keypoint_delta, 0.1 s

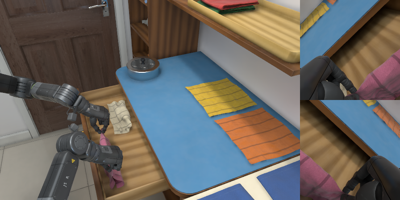R -156 714 531, 0 100 0, 89 0 45, 0, tips 16 34 125, 18 48 125, 6 45 63, -10 43 56, -22 41 51. L -224 715 723, 0 100 0, -98 0 -20, 0, tips 16 -35 124, 17 -49 125, 7 -45 63, -11 -43 56, -22 -42 51. Base. Camera 1470, -2 61 79, 100 3 0

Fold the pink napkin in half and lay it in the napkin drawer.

R515513505500500501500500501t500512496i501490496m500500501r500500500l501500500 L514514506501500499501500499t500491497i501507497m500500501r500500500l500500500
